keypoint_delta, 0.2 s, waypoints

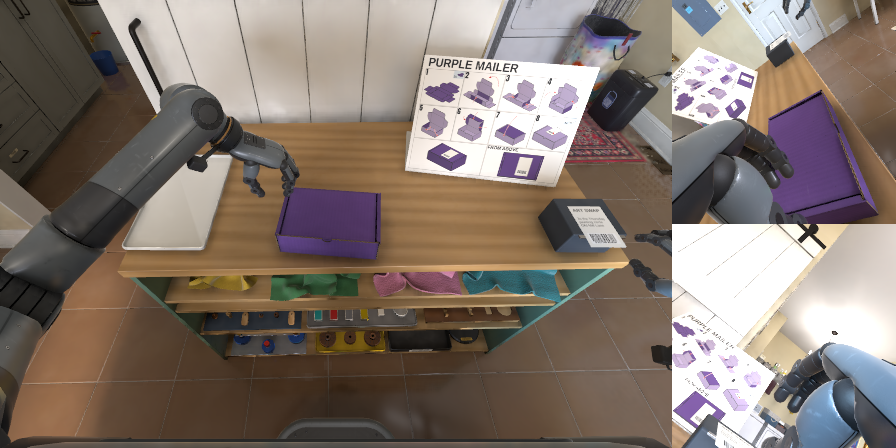R 580 491 307, 1 50 87, 0 -87 50, 35, tips 17 21 123, 26 73 125, 6 73 124, -15 73 121. L -133 471 451, 0 100 0, -98 0 -21, 36, tips 17 -20 123, 26 -73 125, 6 -73 124, -15 -74 121. Base. Head 0 53. Camera 1466, 0 80 61, 100 0 0

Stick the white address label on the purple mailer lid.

R500517499500498502500489503t500500500i500500500r500500500 L500500500496500499505500501t500500500i500501500m500500500r500500500 B500500500
